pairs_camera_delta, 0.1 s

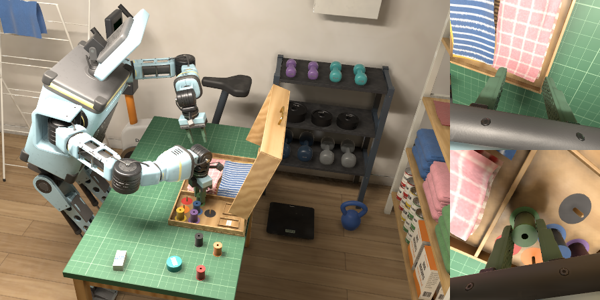R -102 189 1877, -4 81 58, 57 50 -65, 31. L -116 -45 2020, 21 82 53, -96 8 25, 50. Base. Camera 1280, 4 -82 -57

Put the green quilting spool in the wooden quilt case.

R: position x=+0 y=+2 z=+1 rotation rx=+0.1 ry=-0.1 rz=+0.1 grip=-3 | L: position x=+0 y=+0 z=+0 | base forward=+0 left=+0 turn_left=+0.0
